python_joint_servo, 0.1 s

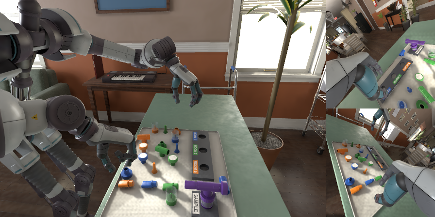R joints 96 85 -94 137 56 -43 29, 494 -268 179, 1 1 -100, 82 57 1, 18, tips 22 30 153, 23 83 155, 9 54 93. L joints 80 44 -58 119 48 -80 42, 680 89 249, 0 1 -100, -92 38 0, 52, tips 21 -21 153, 30 -92 155, 6 -95 154. Torso joints 486. Base. Camera 702 -713 592, -14 89 -43, 99 14 -3
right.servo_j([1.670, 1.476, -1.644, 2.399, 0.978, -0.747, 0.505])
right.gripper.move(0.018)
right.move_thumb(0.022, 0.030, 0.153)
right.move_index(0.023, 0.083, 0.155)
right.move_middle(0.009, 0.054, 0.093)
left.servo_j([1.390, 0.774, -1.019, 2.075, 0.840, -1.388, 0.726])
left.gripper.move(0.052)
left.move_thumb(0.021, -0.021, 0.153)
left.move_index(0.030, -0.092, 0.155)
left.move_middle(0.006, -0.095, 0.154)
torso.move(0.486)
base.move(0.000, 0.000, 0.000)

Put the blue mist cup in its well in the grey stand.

right.servo_j([1.662, 1.472, -1.650, 2.394, 0.965, -0.741, 0.510])
right.gripper.move(0.014)
right.move_thumb(0.021, 0.030, 0.153)
right.move_index(0.023, 0.082, 0.155)
right.move_middle(0.009, 0.054, 0.094)
left.servo_j([1.310, 0.826, -1.046, 2.083, 0.819, -1.268, 0.649])
left.gripper.move(0.049)
left.move_thumb(0.021, -0.023, 0.153)
left.move_index(0.030, -0.091, 0.155)
left.move_middle(0.006, -0.093, 0.154)
